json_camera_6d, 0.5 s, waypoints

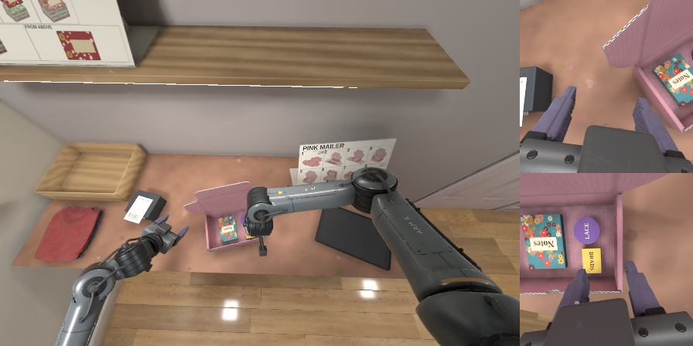R -15 208 744, -7 28 96, 93 -33 16, 48. L -317 194 690, 8 -17 98, 86 51 1, 76. Base. Camera 877, 0 -49 -87
{"right": {"position": [-0.015, 0.208, 0.744], "rotation": [-0.362, -0.901, 0.237, 0.930, -0.331, 0.162], "gripper": 0.048}, "left": {"position": [-0.317, 0.194, 0.690], "rotation": [0.502, -0.845, -0.186, 0.861, 0.509, 0.012], "gripper": 0.076}, "base": [0.000, 0.000, 0.000]}

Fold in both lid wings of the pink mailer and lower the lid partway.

{"right": {"position": [0.034, 0.159, 0.732], "rotation": [-0.621, -0.778, -0.095, 0.754, -0.626, 0.196], "gripper": 0.048}, "left": {"position": [-0.299, 0.180, 0.690], "rotation": [0.502, -0.845, -0.186, 0.861, 0.509, 0.012], "gripper": 0.076}, "base": [0.000, 0.000, 0.000]}
